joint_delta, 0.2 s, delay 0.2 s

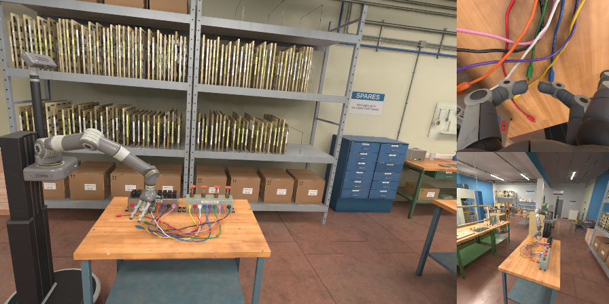R joints 36 70 43 82 142 -65 -19, 659 -100 84, -7 -2 -100, -49 -87 5, 16, tips 0 -21 158, 30 124 157, 0 19 160, -30 125 157. Torso joints 978. Base. Camera 862 -1673 925, 18 95 -24, 98 -17 8

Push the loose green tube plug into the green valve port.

R479584481419470521463501t500500500i500500500m500499500r500500500 B500500500
